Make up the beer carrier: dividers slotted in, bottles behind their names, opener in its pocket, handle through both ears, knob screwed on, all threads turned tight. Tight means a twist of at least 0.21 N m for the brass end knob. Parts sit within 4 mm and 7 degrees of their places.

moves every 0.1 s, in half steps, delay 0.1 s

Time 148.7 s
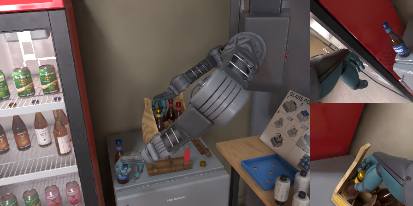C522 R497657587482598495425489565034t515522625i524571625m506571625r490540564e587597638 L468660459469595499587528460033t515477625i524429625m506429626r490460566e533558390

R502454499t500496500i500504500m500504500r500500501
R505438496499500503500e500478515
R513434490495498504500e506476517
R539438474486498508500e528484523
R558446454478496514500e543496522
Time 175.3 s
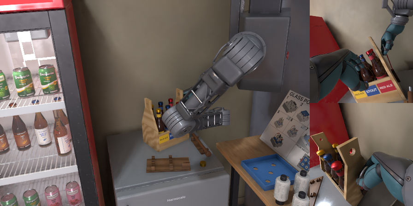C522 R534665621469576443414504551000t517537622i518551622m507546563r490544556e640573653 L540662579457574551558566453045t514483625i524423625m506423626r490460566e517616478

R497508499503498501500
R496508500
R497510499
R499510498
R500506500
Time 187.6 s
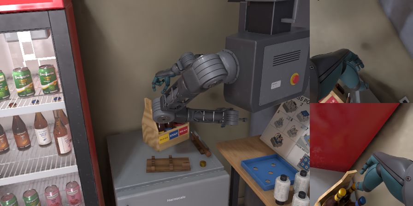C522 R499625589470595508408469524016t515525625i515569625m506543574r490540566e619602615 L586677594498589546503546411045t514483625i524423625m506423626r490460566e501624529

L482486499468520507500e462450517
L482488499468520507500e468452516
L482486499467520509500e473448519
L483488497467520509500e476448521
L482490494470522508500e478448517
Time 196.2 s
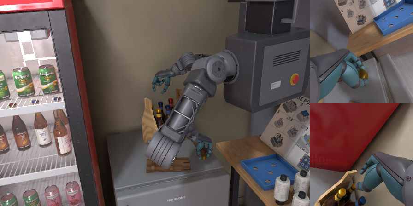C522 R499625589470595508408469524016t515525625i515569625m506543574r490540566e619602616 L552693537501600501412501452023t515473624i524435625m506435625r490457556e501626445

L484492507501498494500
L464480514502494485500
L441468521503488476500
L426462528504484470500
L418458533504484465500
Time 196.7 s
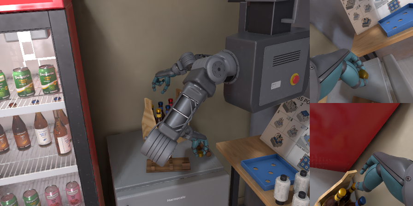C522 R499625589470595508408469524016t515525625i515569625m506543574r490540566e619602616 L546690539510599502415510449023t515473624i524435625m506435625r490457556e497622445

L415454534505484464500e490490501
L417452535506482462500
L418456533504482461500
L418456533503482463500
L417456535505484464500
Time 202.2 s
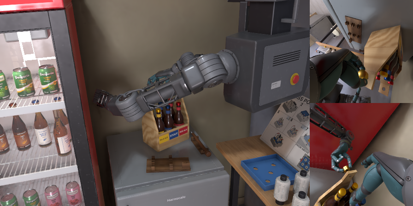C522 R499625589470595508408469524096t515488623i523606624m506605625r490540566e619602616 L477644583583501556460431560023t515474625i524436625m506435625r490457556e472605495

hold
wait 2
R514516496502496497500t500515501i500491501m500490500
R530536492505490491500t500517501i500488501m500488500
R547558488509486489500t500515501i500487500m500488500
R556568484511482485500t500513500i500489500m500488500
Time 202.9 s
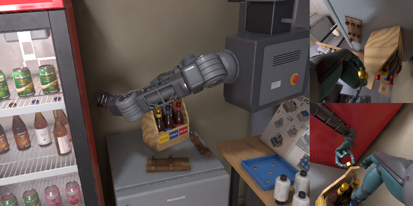C522 R505632588474596510405473518076t515503624i523593625m506595625r490540566e623603617 L477644583583501556460431560023t515474625i524436625m506435625r490457556e472605495

R561578483512480484500t500514500i500488500m500488500
R562580481511478481500t500512500i500488500m500488500e538506511
R564582482510478483500t500510500i500488500m500488500e536506510
R563580484512480484500t500502500i500490500m500489500e535508507
R566582483509482484500t500502500i500495500m500495500e537514503
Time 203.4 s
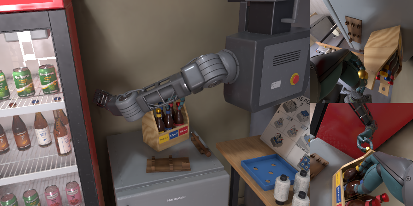C522 R522653583487598516401487498041t515519624i523575625m506576625r490540566e633606619 L477644583583501556460431560023t515474625i524436625m506435625r490457556e472605495

R564580482507484488500t500502500i500497500m500496500e538516502
R565582485506486490500t500499500i500499500m500499500
R565580485505488491500t501505499i500496499m500496499r500500499
R565580485502490492500t501500500i501500500m500499500r500499500
R565580485501490494500t501507499i500497499m500497499r500500499
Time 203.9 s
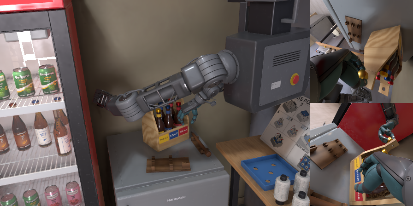C522 R537672580493598520401495486035t515521624i523571625m506571625r490540566e642611619 L477644583583501556460431560023t515474625i524436625m506435625r490457556e472606495

R564578486500490496500t500499500i500501500m500501500r500500501
R558572488500492496500t499500500e540516491
R546558490500494496500t499498501i500502501m500502501
R532540493
R518520497
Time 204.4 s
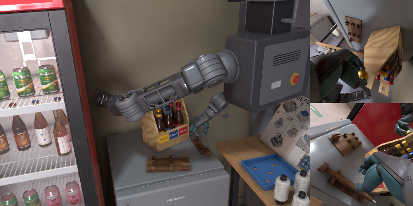C522 R552690577495598520402500478035t515522624i524572625m506572625r490540567e654617616 L477643583583501556460431560023t515474625i524436625m506435625r490457556e472605495

hold
hold
R497500501
R499502502500498500500
R498514508500496500500
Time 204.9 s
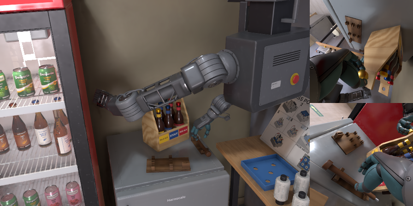C522 R553691576495598520402500478035t515522625i524572626m506572625r490540567e655617615 L477644583583501556460431560023t515474625i524436625m506435625r490457556e472605495

R497528517502494501500
R497540517
R497544512t500506500i500494500m500495500
R498542508
R499534506t500506500i500494500m500495500
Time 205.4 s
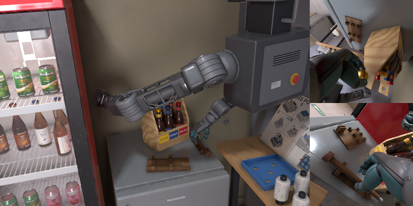C522 R552701580494598521403499475027t515526625i524568626m506568625r490540567e654619614 L477644583583501556460431560023t515474625i524436625m506435625r490457556e472605495

R500520504t500505500i500494500m500495500
Rt500505500i500494500m500495500
Rt500505500i500494500m500495500
Rt500505500i500494500m500495500
Rt500501500i500499500m500495500
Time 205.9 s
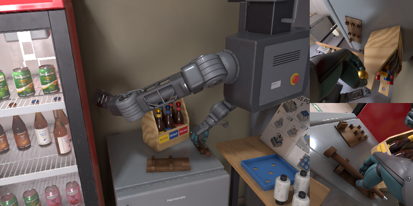C522 R552703580494598521403499475015t515532625i524560626m506562626r490540567e654620613 L477644583583501556460431560023t515474625i524436625m506435625r490457556e472605495

Rt500504499i500497499m500499499r500500499
Rt501510497i499496498m500498498r500500498
Rt501515495i499493497m500496497r500500497
Rt501515495m500494497r500500497
Ri499493498r500500497
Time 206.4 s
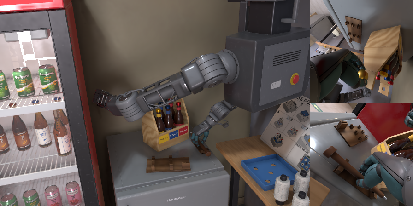C522 R552703580494598521403499475011t515534624i524559625m507561625r490540564e654620613 L477644583583501556460431560023t515474625i524436625m506435625r490457556e472605495

Rr500500497
Rt501513496m499494498r500500497
R500498500r500500497
R500484500 Lt503479494i497511496
R500466500r500501497e501480514
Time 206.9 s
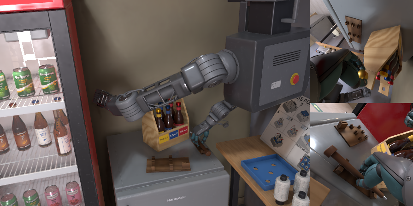C522 R552702580494598521403499475011t515534624i524559625m506561625r490540559e654620613 L477644583583501556460431560023t515474625i524436625m506435625r490457556e472605495

R500452500
R499446502
R500452500r500501499
R500462500
R500480500
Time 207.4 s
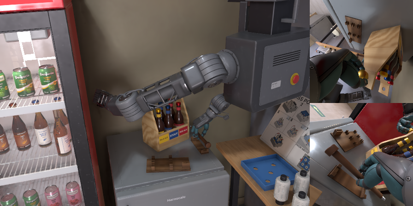C522 R552691580494598521403499475011t515534624i524559625m506561625r490542557e655615617 L477644583583501556460431560023t516474625i523435625m506436625r490457556e472605495

Rr500501499 Lt500479494i499511497
hold
hold
hold
Re495494504
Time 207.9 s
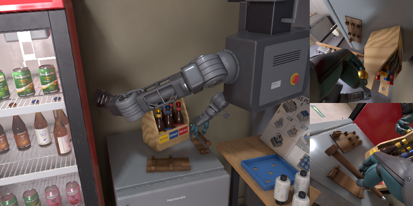C522 R552690580494598521403499475011t515534624i524559625m506561625r490543556e655614617 L477644583583501556460431560023t515474625i523435625m506436625r490457556e472605495

Re483478513
Re471460522
Re463452524
R498500499e462450522
Re459450518
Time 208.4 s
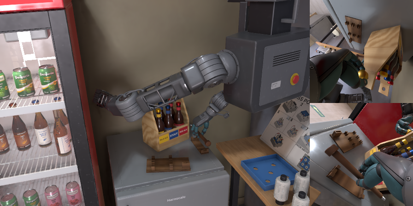C522 R552690580494598521403499475011t515534624i524559625m506561625r490543556e648605622 L477644583583501556460431560023t515474625i523435625m506436625r490457556e472605495

Re458448517
Re465458512
hold
hold
hold
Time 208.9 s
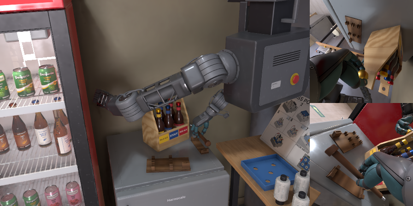C522 R552690580494598521403499475011t515534624i524559625m506561625r490543556e641597624 L477644583583501556460431560023t515474625i523435625m506436625r490457556e472605495

hold
R505494507503494495500
R511490516503488490500
R515486522504486489500
R515488522505484487500
R516486524506482485500
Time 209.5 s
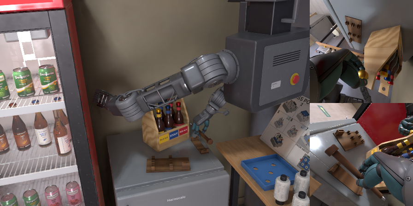C522 R555688584499597524405506468011t515534624i524559625m506561625r490543556e638587626 L477644583583501556460431560023t515474625i523435625m506436625r490457556e472605495

R517484526506480482500
R521482531508478479500e469428501
R524480535509474477500e475432499
R527480537510472476500e480436495
R528478540510472476500e481440493
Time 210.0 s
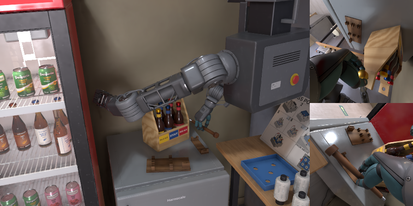C522 R561683592510595531417525450011t515534624i524559625m506561625r490543556e631570626 L477643583583501556460431560023t515474625i523435625m506436625r490457556e472605495

R528478540510472476500e491458495
R529478538511472474500e504478500 Lt500479494
R530478536511472474500e520498505
R531478539511470474500e524510507 Le498500499
R531480539511470474500e524516507
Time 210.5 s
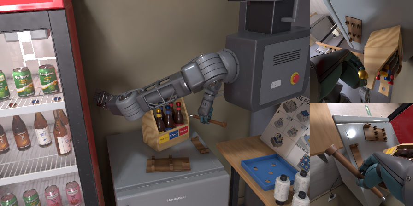C522 R568677603521587544439547436011t515534624i524559625m506561625r490543556e634565627 L477644583583501556460431560023t514474625i523435625m506435625r490457556e472606495

R531478539510470476500e522522506
R531480539510470476500e520516505
R532480540511472474500
R530478541511472474500i498493497
R526478539510470476500e494492499
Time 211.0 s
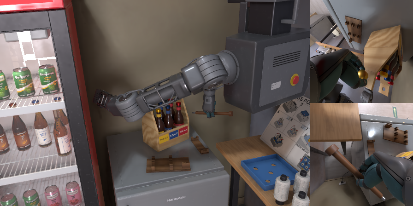C522 R577671614526577558471564429011t515534624i524559625m506561625r490543556e637566628 L478644583583501556460431560023t514474625i523435625m506435625r490457556e472606495

R526478539509468477500e508502502
R522476541508468482500
R510474538504464489500
R499468537500462496500
R490468533495462504500
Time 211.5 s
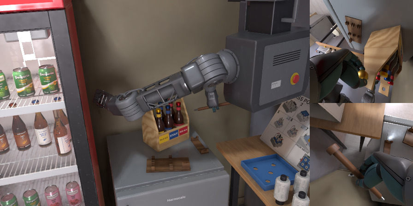C522 R582665624518570569503570429011t515534624i523558625m506561625r490543556e640563628 L477644583583501556460431560023t514474625i523435625m506435625r490457556e472605495

R482466531492464509500
R477468528491464511500
R472468528490464513500
R474468529490464513500
R476468530489464515500
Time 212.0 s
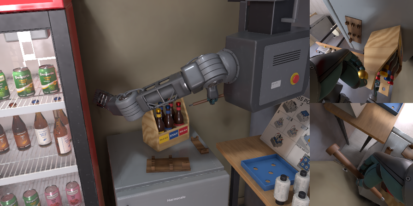C522 R575656632489575565521566428011t515534624i523558625m506561625r490543556e649561629 L477644583583501556460431560023t514474625i523435625m506435625r490457556e472605495

R474468529489464515500
R474470529490464513500e522494499
R474470529490464513500
R476470530490466513500
R477472528488468512500
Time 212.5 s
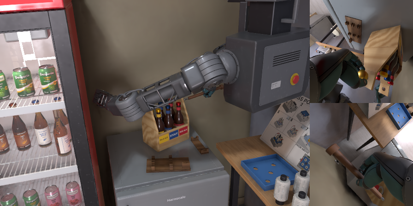C522 R568649638463578552535563431011t515534624i523558625m506561625r490543556e655560629 L477644583583501556460431560023t514474625i523435625m506435625r490457556e472605495

R479474525491470511500
R481480521494474510500
R486486515496482507500
R491492507496490502500
hold
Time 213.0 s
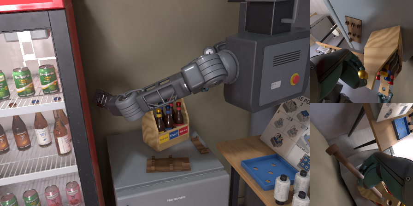C522 R562643643446577534546561436011t515534624i523558625m506561625r490543556e657563629 L477644583583501556460431560023t514474625i523435625m506435625r490457556e472605495

R500500500
hold
R500500500
R492500493498498503500
R486500485496496507500t500513496i499494498
R481500482497496505500
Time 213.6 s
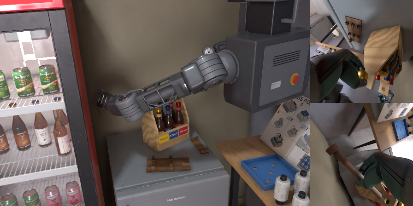C522 R560643642443576531547561436011t515534624i523558625m506561625r490543556e657564629 L477644583583501556460431560023t514474625i523435625m506435625r490457556e472605495

R476500481e481498501
R473500482e477496500
R477500484e479494500
R487500490
hold
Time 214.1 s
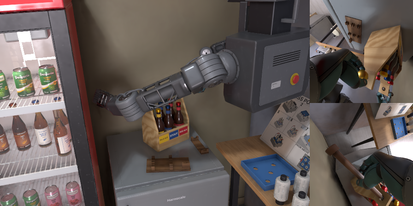C522 R555643638442576530547561436011t515534624i523558625m506561625r490543556e652563629 L477644583583501556460431560023t514474625i523435625m506435625r490457556e472605495

hold
R494496499
R491494495500502500500
R488496493
R489498491
R486500492
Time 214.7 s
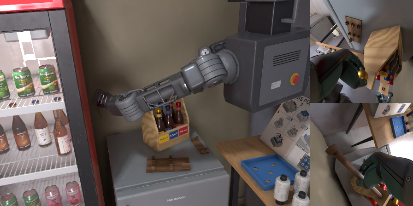C522 R553642637443576531546561436011t515534624i523558625m506561625r490543556e650563629 L477644583583501556460431560023t514474625i523435625m506435625r490457556e472605495

R486500492
hold
hold
hold
R484498488
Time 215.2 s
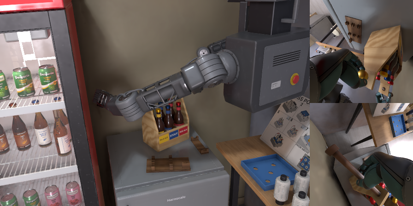C522 R551642635443576531546561436011t515534624i523558625m506561625r490543556e649563629 L477644583583501556460431560023t514474625i523435625m506435625r490457556e472605495

R468498476498500499500
R455498466498502499500e456498495
R451498464e453496493
R456498467e456496493
R462498473499500502500e465498493
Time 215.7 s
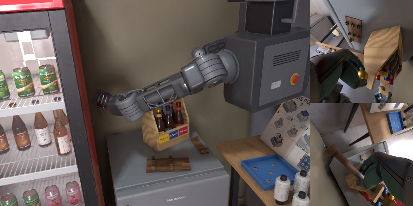C522 R543642629443576531546560435011t514534624i523558625m506561625r490543556e641563628 L477644583583501556460431560023t514474625i523435625m506435625r490457556e472605495

R468498479
R473498482
R485500489
R495498497
hold
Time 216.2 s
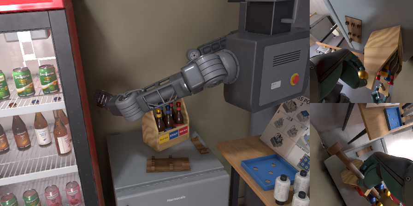C522 R535642624443576531546560435010t514535624i523558625m506562625r490543556e633563626 L477644583583501556460431560023t514474625i523435625m506435625r490457556e472605495

hold
Rt501509497i499496499m500494498
Rt500503499i500499500m500498499 Lt502479494
Rt500499500i500501500m500501500
R500500500t500497500i500503500m500503500
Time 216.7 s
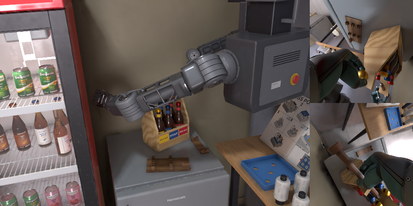C522 R535642624443576531546560435011t514534624i523559625m506562626r490543556e633563626 L477644583583501556460431560023t514474625i523435625m506435625r490457556e472605495

Rt500495500i500505500m500505500
Rt500488500i500512500m500511499r500498504
R500500500t501490500i500513499m500507499r500497506
Ri500509500m500503500r500498508
Ri500502500
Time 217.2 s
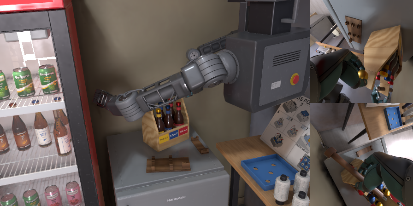C522 R535642624443576531545560435033t514524624i524570625m506572625r490541559e633563627 L477644583583501556460431560023t514474625i523435625m506435625r490457556e472605495

Rr500500504
Ri500498500
hold
Rr500500501
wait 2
R510480494
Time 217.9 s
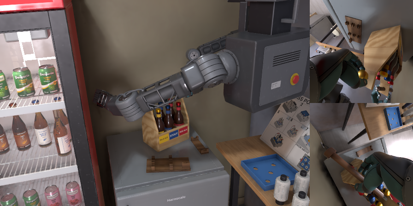C522 R535642624443576531546560435036t515521624i524572625m506572625r490540566e633563626 L477644583583501556460431560023t514474625i523435625m506435625r490457556e472605495

R521460487
R526448480496498502500
R520450474490496506500
R498466471482492510500e523500504
R477490472478490515500
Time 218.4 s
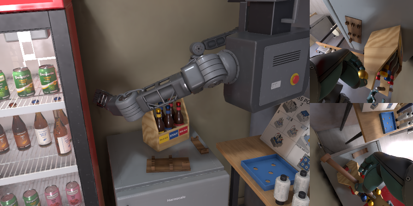C522 R539631618439575524545558432036t515521624i524572625m506572625r490540566e641560628 L477644583583501556460431560023t514474625i523435625m506435625r490457556e472605495

R462504478476490516500
R456504484478490515500
R458502489481492512500
R466502494485494510500
R481500496
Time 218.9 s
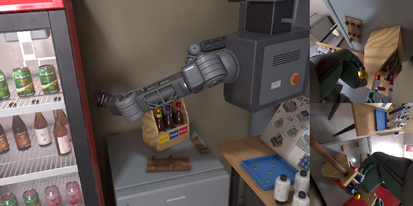C522 R529631614430571506544551426036t515521624i524572625m506572625r490540566e638567628 L477644583583501556460431560023t514474625i523435625m506435625r490457556e472605495

hold
hold
hold
R495514501499494502500
R489526503498490503500e485516498
R481534501498490503500e480518495
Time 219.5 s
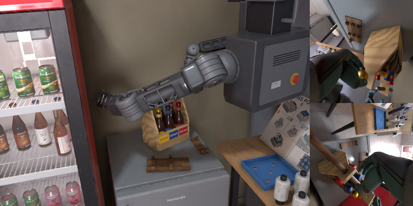C522 R528632613428570503545550426036t515521624i524572625m506572625r490540566e636570628 L477644583583501556460431560023t514474625i523435625m506435625r490457556e472605495

R477534500
R477534500499498502500
R479528500
R488516500
hold
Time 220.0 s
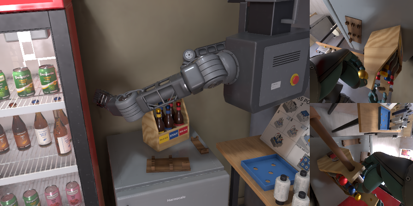C522 R522641613427568498548550427036t515521624i524572625m506572625r490540566e630576626 L477643583583501556460431560023t514474625i523435625m506435625r490457556e472605495

hold
Rt500504500i500496500m500495500
hold
Rt500504500i500496500m500495500
Rt500504500i500496500m500495500
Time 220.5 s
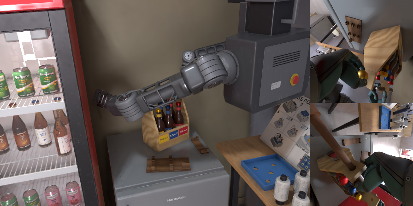C522 R522641613427568499548550428027t515525624i524568625m506567625r490540566e630576626 L477644583583501556460431560023t514474625i523435625m506435625r490457556e472606495

Ri500496500m500495500
Rt500503500i500496500m500495500
Rt500504500i500496500m500495500
Ri500496500m500495500
Rt500504500i500496500m500494500
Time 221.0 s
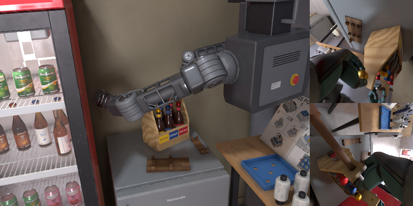C522 R522641613427568499548550428017t515529624i524562625m506560626r490540566e630576626 L477644583583501556460431560023t514474625i523435625m506435625r490457556e472606495

Rt500499500i500495500m500500499
Ri500495500
Ri500495500
Rt500506499i500499499m500497499
Rt500512497i499497498m500494498r500501498
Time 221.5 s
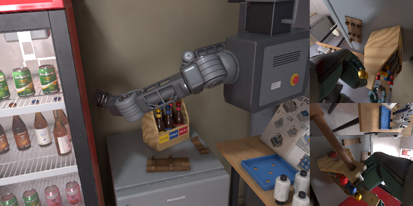C522 R522641613427568499548550427015t515528625i524557626m506559625r490540566e630576626 L477644583583501556460431560023t514474625i523435625m506435625r490457556e472606495

Rt501515496i499496498m499493498r500500497
Ri499495498r500500497
Rt501512497r500500497
Rr500500497
Rr500500497
hold
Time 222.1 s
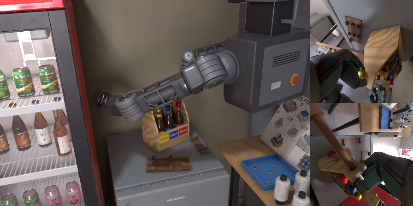C522 R522641613427568499548550428013t515530624i524557625m506558625r490540561e630576626 L477644583583501556460431560023t514474625i523435625m506435625r490457556e472606495

Rr500501497
hold
hold
R497502498504502493500r500501498
R493502496509506489500
R489504496511508485500
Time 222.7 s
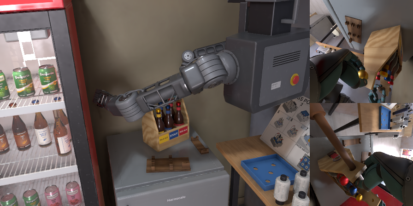C522 R521642613430571502548550428012t516530624i524558625m506558625r490542556e628575625 L477644583583501556460431560023t514474625i523435625m506435625r490457556e472606495

R488504493511508485500
R477502484507504488500
R465502477504502493500e453488482
R454502468
R449500465
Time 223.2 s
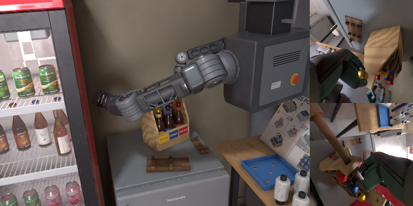C522 R514642609436576509550550429013t516530624i524558625m506558625r490542556e617572621 L477643583583501556460431560023t514474625i523435625m506435625r490457556e472605495

R446500461
R447498464
R454500468
R462500473
R479500485
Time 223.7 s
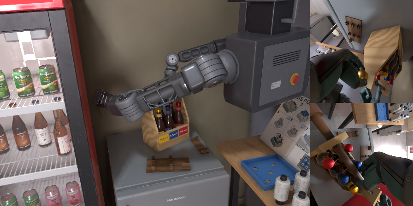C522 R502643600436576509550550429013t515530624i524558625m506558625r490542556e605575613 L477644583583501556460431560023t514474625i523435625m506435625r490457556e472605495

R491500495
Rt500513496i499495498m500493497r500501500
hold
hold
R501500498
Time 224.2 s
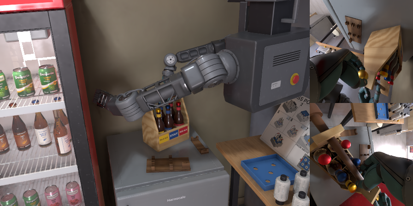C522 R501643599436576509550550429012t515530624i524557625m506558625r490543556e604575612 L477644583583501556460431560023t514474625i523435625m506435625r490457556e472605495

R502502497e503512502
Lt501480494
hold
hold
hold
R496500495
